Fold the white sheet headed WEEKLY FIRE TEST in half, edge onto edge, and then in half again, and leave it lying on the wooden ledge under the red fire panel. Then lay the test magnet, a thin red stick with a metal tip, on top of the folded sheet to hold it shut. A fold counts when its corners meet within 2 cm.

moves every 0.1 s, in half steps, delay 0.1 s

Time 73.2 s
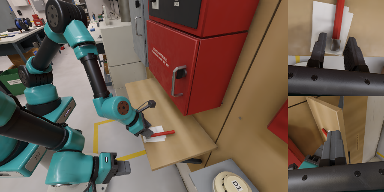C537 R479624301582553522449585487000 L499623340555583509515500401037

L484476501500510528506
L483478503500512531500
L483478503498510533506
L482478501500510531500
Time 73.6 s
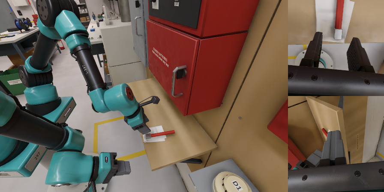C537 R479624301582553522449585487000 L496617341537593505508503400050

L482478501500512531506
L482478501500512531500
L484482501501508527500
L487486501500506520500
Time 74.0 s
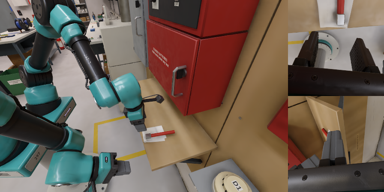C537 R479624301582553522449585487000 L492612341516599502499503400057

L492492500500504514500
hold
L500500500501500501503
hold
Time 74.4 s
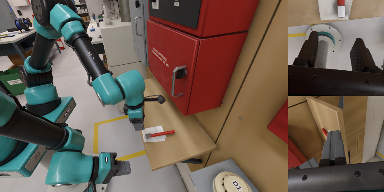C537 R479624301582553522449585487000 L490611341508600502496502400059

hold
hold
hold
hold
